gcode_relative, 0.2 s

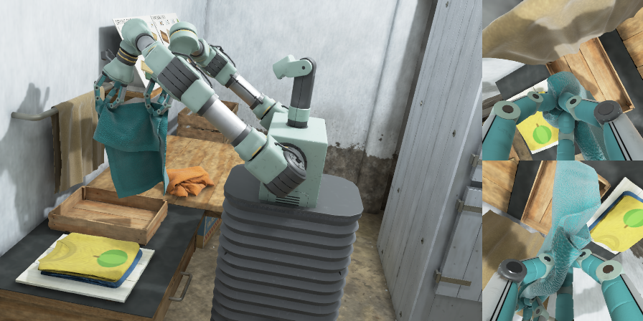R 464 34 1225, 32 0 -95, 0 100 0, 2, tips 0 -9 148, 8 5 148, -6 7 146. L 623 35 1225, 41 0 -91, 1 -100 0, 6, tips 0 3 146, 8 -12 146, -15 -4 143. Base. Camera 51 1342 1593, 9 -93 -35, -98 -14 11

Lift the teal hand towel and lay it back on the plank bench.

T1 G91 G1 X0.4 Y0.0 Z0.5 A0.0 B0.2 C0.0 S36.4
T2 G91 G1 X0.7 Y-0.5 Z0.5 A0.1 B-0.1 C-0.4 S22.0
